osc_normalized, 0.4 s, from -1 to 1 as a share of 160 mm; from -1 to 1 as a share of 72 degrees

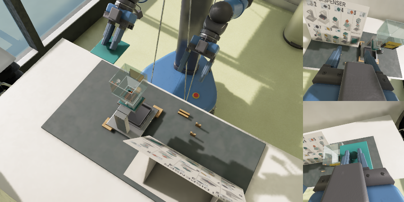R 553 -126 1124, 77 -11 -63, -14 -99 0, 25. L 504 159 1052, 79 -11 -61, -14 -99 0, 72. Base. Camera 1066 262 1806, -46 -21 -86, -41 91 0

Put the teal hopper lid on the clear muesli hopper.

[0.246, 0.439, -0.046, 0.000, 0.000, 0.000, 1.00, 0.000, 0.000, 0.000, 0.000, 0.000, 0.000, -0.53, 0.000, 0.000, 0.000]
